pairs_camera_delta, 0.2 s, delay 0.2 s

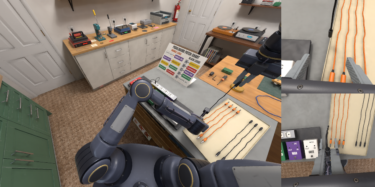R 417 -47 395, 11 57 81, 65 58 -49, 10. L 388 179 633, 56 12 82, 61 61 -51, 75. Base. Camera 687, 0 -64 -77

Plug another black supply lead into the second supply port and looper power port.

R: position x=+0 y=+0 z=+0 grip=-10 | L: position x=+41 y=-13 z=+30 rotation rx=+0.7 ry=+1.2 rz=-1.0 grip=-35 | base forward=+0 left=+0 turn_left=+0.0
